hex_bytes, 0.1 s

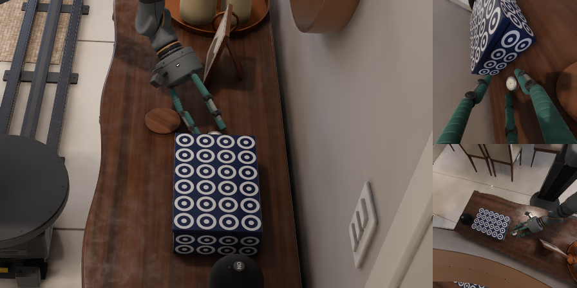R 91 1240 1194, 54 54 -65, -84 41 -35, 64. Camera 2050, 6 73 68, 100 -8 0

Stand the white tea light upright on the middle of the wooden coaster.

7EE80382C800800800907
